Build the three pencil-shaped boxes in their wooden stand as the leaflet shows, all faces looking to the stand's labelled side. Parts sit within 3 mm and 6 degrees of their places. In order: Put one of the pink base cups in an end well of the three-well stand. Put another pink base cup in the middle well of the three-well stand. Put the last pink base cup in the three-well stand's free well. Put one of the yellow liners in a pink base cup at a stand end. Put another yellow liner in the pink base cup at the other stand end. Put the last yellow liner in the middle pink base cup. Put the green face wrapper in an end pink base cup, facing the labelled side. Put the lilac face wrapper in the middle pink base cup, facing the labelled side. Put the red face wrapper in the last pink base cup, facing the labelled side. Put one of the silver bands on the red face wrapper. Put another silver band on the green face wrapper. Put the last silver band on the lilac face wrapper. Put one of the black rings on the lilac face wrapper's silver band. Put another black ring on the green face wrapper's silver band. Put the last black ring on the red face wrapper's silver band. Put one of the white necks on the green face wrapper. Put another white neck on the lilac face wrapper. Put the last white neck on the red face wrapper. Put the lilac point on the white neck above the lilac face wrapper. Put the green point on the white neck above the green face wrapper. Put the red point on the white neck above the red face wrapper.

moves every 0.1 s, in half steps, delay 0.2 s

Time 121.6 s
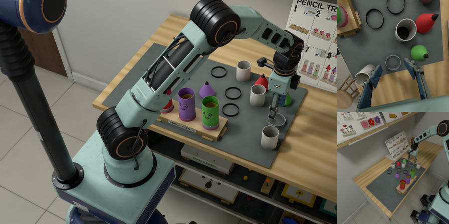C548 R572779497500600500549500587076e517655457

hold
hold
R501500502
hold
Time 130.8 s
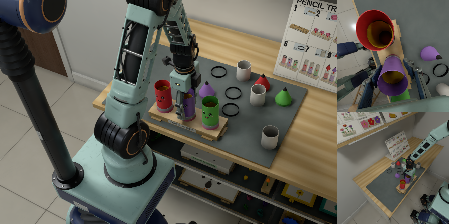C548 R497777504500600500549500587072e481634458

R505408511500500500503
R512434523498500501500
R525460546498500501504
R538484568
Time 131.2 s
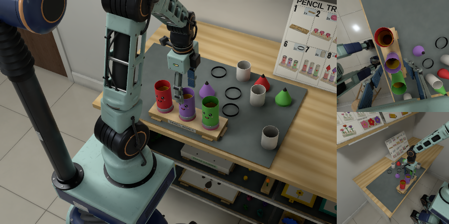C548 R497756505500600501549499587072e471627445

R547498586
R551502593
R551502595
R552502597
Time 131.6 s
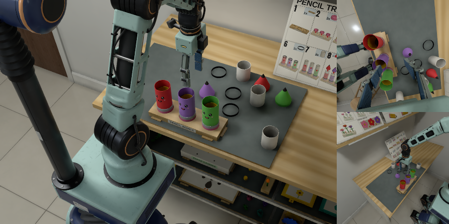C548 R504750519500600500549500587076e477630452

R552512597
R550528591
R547546586
R541562578
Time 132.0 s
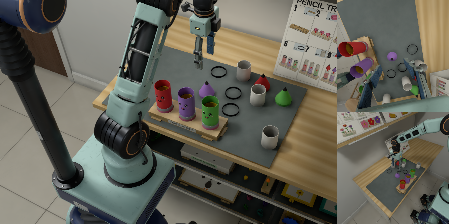C548 R515751539499600499549501587076e488640467

R536576569
R532586560
R524584544
R512572525
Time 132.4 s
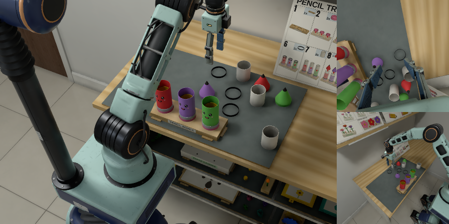C548 R525764556499600499549501587076e497657482

R505550511
R501528502
R500514500
R500506500
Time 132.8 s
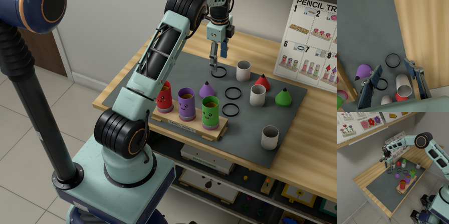C548 R528779562500600500549501587076e500669490

R500504500500502500500
hold
R500500500500500500500
R500500500
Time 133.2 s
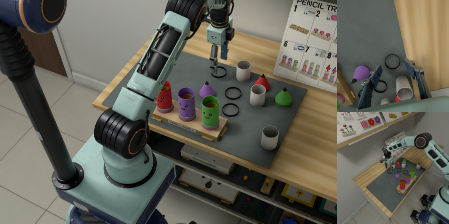C548 R529781562500600500550500587076e500669490

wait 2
R498506501
R497514499
R497528499
R499534498
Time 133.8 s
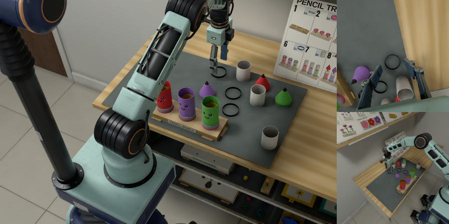C548 R528782563500600500550500587076e500670491

R500532500
R500520500
R500510500
hold
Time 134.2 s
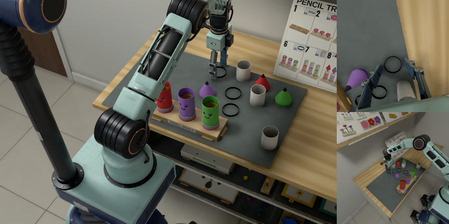C548 R528788562500600500550500587076e501673492

hold
R500500500500500500479
hold
hold
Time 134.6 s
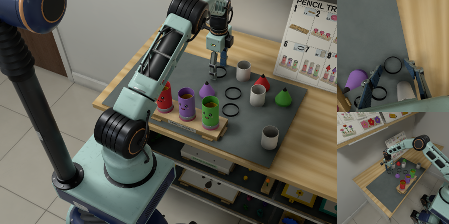C548 R528789562500600500550500587076e501673492

hold
hold
hold
R500500500500500500496
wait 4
R500486500
R500468500
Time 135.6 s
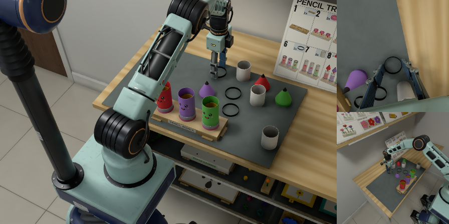C548 R528789562500600500550500587059e501673492

R497436495
R493410486
R484398468e473424460
R473406451
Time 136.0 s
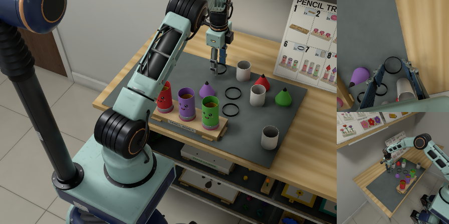C548 R528782562500600500550500587058e500669490

R465412439
R463422429
R457436421
R452450412
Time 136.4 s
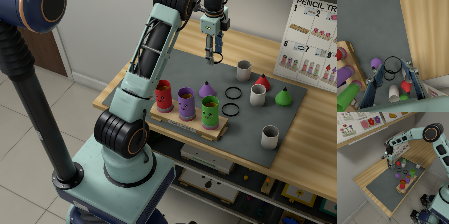C548 R523761552501600501550499587058e494651479

R449472405
R447490401
R446498400
R447500401
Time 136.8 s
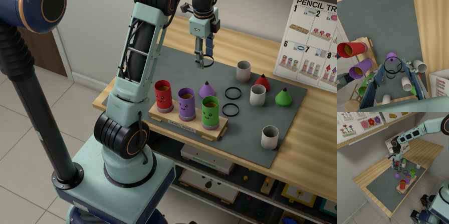C548 R513750534501600501550499587059e484636463

R449500407
R458502420
R470504444
R481504467
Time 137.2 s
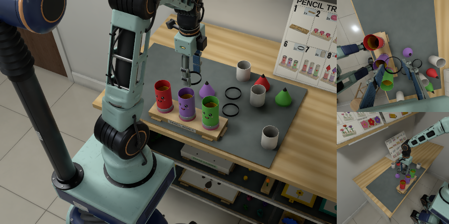C548 R501750513500600501550499587059e473628448

R491508487
R498512496
R500510500
R500506500
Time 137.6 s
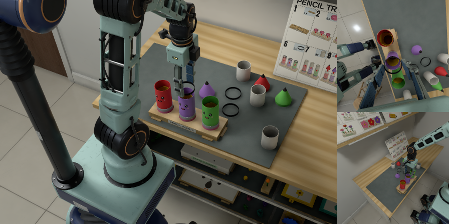C548 R496751505500600500550500587058e468626443

hold
hold
hold
hold
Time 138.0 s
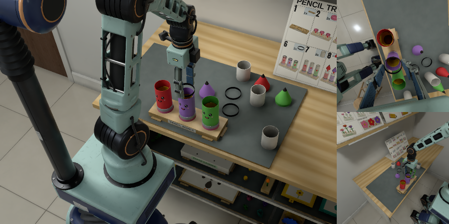C548 R496753505500600500550500587058e469626443

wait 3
R500506500
R500512500
R500514500
R500514500
R500512500
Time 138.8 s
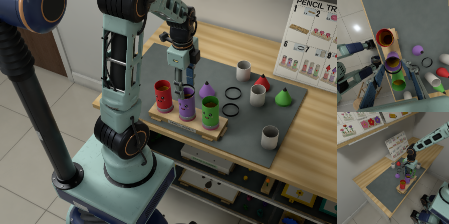C548 R496754505500600500550500587059e470626444

R500510500
R500506500
hold
hold
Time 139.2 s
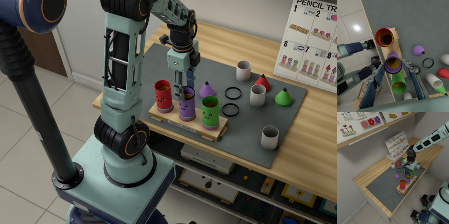C548 R496757505500600500550500587058e471627446

R500508500
R500516500
R500528500
R500538500
R500548500
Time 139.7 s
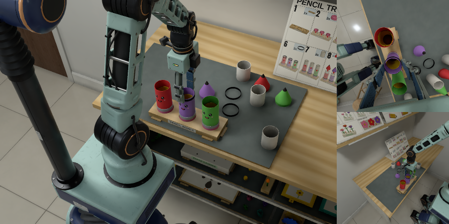C548 R496759505500600500550500587059e472627447

R500552500
R499548498
R499544498
R500536500
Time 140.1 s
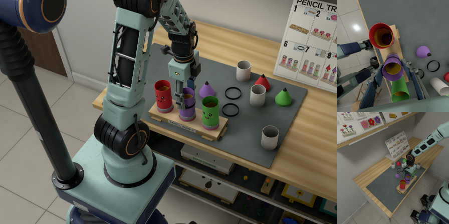C548 R496769505500600500550500587059e477630453

R500528500
R500520500
R500514500
hold
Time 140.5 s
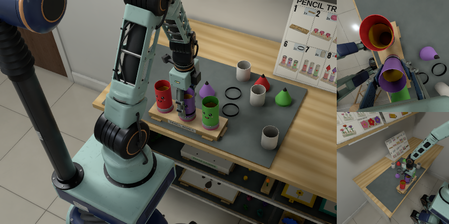C548 R496777505500600500550500587059e481633459

hold
hold
R500502500500500500513
hold
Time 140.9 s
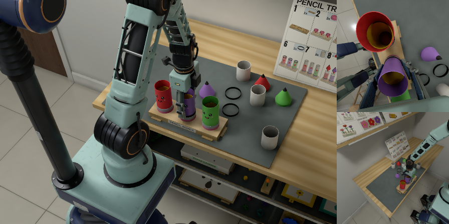C548 R496778505500600500550500587059e482634460

hold
hold
R500492500
R500482500
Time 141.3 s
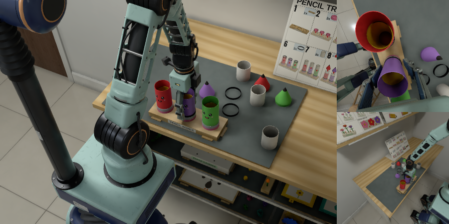C548 R496779505500600500550500587072e482634460

R500458500
R500430500
R501410502
R503404501
